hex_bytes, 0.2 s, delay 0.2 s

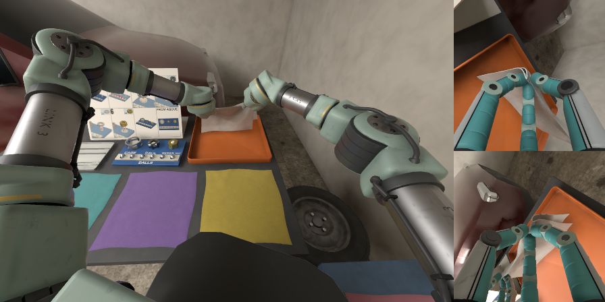R 101 321 660, -3 57 82, 2 82 -57, 4, tips 0 -10 147, 8 6 147, -9 6 148. L -89 359 668, -3 57 82, -2 -82 57, 4, tips 0 10 147, 8 -6 147, -8 -6 148. Base. Head 18 42. Camera 483, 0 67 74, 100 0 0

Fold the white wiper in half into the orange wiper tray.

8028457C17A8802802FFF8008008008008008008008008008017B17BB85C800801FFF800800800800800800800800800800800800800800
